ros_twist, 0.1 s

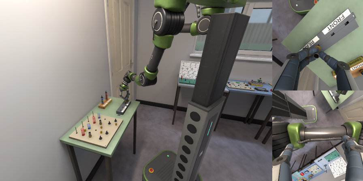R 249 -232 1642, 0 0 -100, 100 0 0, 126, tips 0 -75 146, 12 74 147, -12 74 147. L 568 155 921, -1 -6 -100, 20 98 -6, 5, tips 0 11 145, 12 -11 146, -12 -10 146. Base. Camera -365 775 1537, 70 -57 -43, -63 -78 2

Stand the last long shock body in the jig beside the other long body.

right_twist: {linear: {x: 0.000, y: 0.000, z: 0.000}, angular: {x: 0.00, y: 0.00, z: 0.00}}
right_gripper: {position: 0.126}
right_thumb: {thumb_x: 0.000, thumb_y: 0.000, thumb_z: 0.000}
right_index: {index_x: 0.000, index_y: 0.000, index_z: 0.000}
right_middle: {middle_x: 0.000, middle_y: 0.000, middle_z: 0.000}
left_twist: {linear: {x: 0.001, y: 0.000, z: -0.024}, angular: {x: 0.00, y: 0.00, z: 0.00}}
left_gripper: {position: 0.000}
left_thumb: {thumb_x: 0.000, thumb_y: 0.000, thumb_z: 0.000}
left_index: {index_x: 0.000, index_y: 0.000, index_z: 0.000}
left_middle: {middle_x: 0.000, middle_y: 0.000, middle_z: 0.000}
cmd_vel: {linear: {x: 0.000, y: 0.000}, angular: {z: 0.00}}
